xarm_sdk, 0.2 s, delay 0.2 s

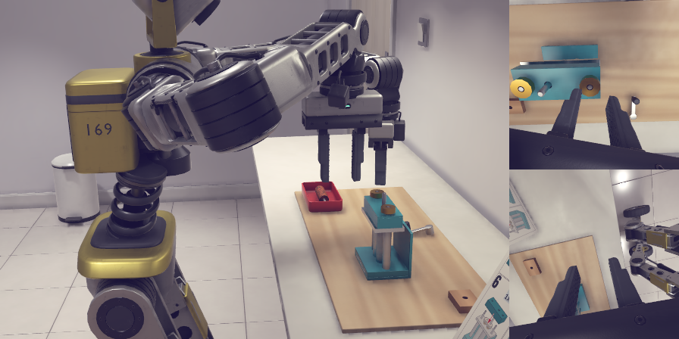R 316 -263 292, 0 0 -100, -100 1 0, 36. L 457 41 185, 1 0 -100, 26 96 0, 31. Base. Camera 140 -1178 581, 5 96 -29, 100 -6 -3
right.set_servo_cartesian([316.3, -263.3, 291.9, 179.8, -0.1, -90.6])
right.set_gripper_position(279)
left.set_servo_cartesian([456.9, 41.0, 185.0, 179.7, 0.5, 164.7])
left.set_gripper_position(240)
base.move(0.0, 0.0, 0.0)

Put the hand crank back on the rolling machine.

right.set_servo_cartesian([316.5, -263.1, 292.1, 179.8, -0.1, -90.6])
left.set_servo_cartesian([494.4, 70.2, 185.0, 181.7, 3.0, 208.7])
